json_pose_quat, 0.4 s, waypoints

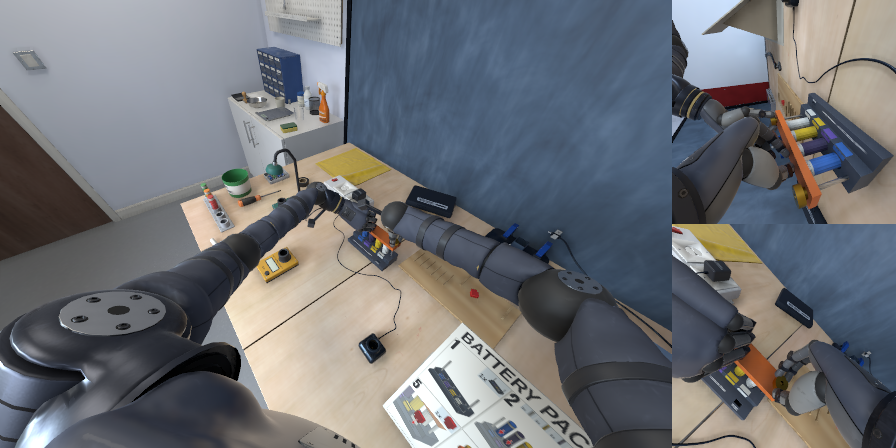R 633 100 118, 0 0 -100, 99 -14 0, 14, tips 15 32 124, 24 61 125, 6 62 125, -10 43 56, -22 42 51. L 670 200 112, 70 -40 -60, 49 87 -1, 1, tips 15 -35 124, 16 -59 125, 7 -43 74, -9 -40 66, -22 -39 60. Base. Head 29 46. Camera 118 38 688, 62 33 -71, 48 -88 0
{"right": {"position": [0.633, 0.100, 0.118], "rotation": [0.002, -0.755, -0.655, 0.000], "gripper": 0.014, "thumb": [0.015, 0.032, 0.124], "index": [0.024, 0.061, 0.125], "middle": [0.006, 0.062, 0.125], "ring": [-0.010, 0.043, 0.056], "little": [-0.022, 0.042, 0.051]}, "left": {"position": [0.670, 0.200, 0.112], "rotation": [0.433, 0.225, 0.865, -0.118], "gripper": 0.001, "thumb": [0.015, -0.035, 0.124], "index": [0.016, -0.059, 0.125], "middle": [0.007, -0.043, 0.074], "ring": [-0.009, -0.040, 0.066], "little": [-0.022, -0.039, 0.060]}, "base": [0.000, 0.000, 0.000], "head": [0.498, 0.798]}

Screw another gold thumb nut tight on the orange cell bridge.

{"right": {"position": [0.635, 0.100, 0.118], "rotation": [0.003, -0.752, -0.659, 0.004], "gripper": 0.020, "thumb": [0.015, 0.029, 0.124], "index": [0.025, 0.064, 0.125], "middle": [0.006, 0.065, 0.125], "little": [-0.021, 0.041, 0.052]}, "left": {"position": [0.668, 0.201, 0.099], "rotation": [0.425, 0.228, 0.869, -0.111], "thumb": [0.015, -0.035, 0.125], "index": [0.017, -0.060, 0.126], "ring": [-0.009, -0.040, 0.065], "little": [-0.021, -0.039, 0.059]}, "base": [0.000, 0.000, 0.001]}
